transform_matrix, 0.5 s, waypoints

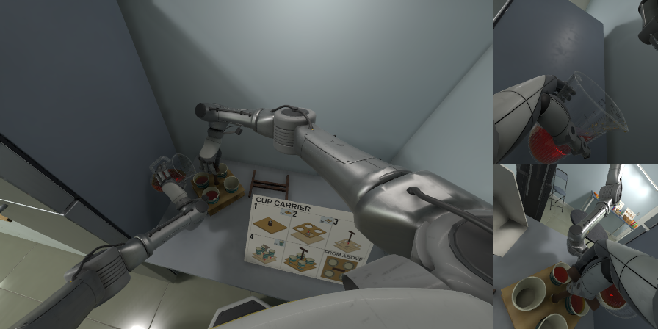R 667 -44 197, 0 0 -100, -72 70 0, 10, tips 16 34 135, 25 61 137, 7 59 136, -12 62 131. L 740 131 157, 97 -3 -23, -20 -58 -79, 104, tips 9 10 133, 25 -113 133, 6 -111 136, -11 -111 131. Base. Head -17 49. Camera 134 -22 825, 63 -19 -76, -29 -96 0
right matrix: -0.698 -0.717 0.001 0.667 -0.717 0.698 0.000 -0.044 -0.001 -0.001 -1.000 0.197; gripper: 0.010; thumb: 0.016 0.034 0.135; index: 0.025 0.061 0.137; middle: 0.007 0.059 0.136; ring: -0.012 0.062 0.131
left matrix: 0.111 -0.201 0.973 0.740 -0.815 -0.578 -0.026 0.131 0.568 -0.790 -0.228 0.157; gripper: 0.104; thumb: 0.009 0.010 0.133; index: 0.025 -0.113 0.133; middle: 0.006 -0.111 0.136; ring: -0.011 -0.111 0.131
base: 0.000 0.000 0.000
head: -0.299 0.850

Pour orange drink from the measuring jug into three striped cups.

right matrix: -0.901 -0.433 0.005 0.668 -0.433 0.901 0.000 -0.045 -0.005 -0.002 -1.000 0.198; gripper: 0.000; thumb: 0.017 0.039 0.134; index: 0.025 0.056 0.135; middle: 0.007 0.059 0.135
left matrix: 0.120 -0.192 0.974 0.730 -0.821 -0.571 -0.012 0.131 0.558 -0.798 -0.226 0.160; gripper: 0.090; thumb: 0.011 -0.040 0.135; index: 0.024 -0.090 0.137; middle: 0.007 -0.095 0.136; ring: -0.011 -0.106 0.133
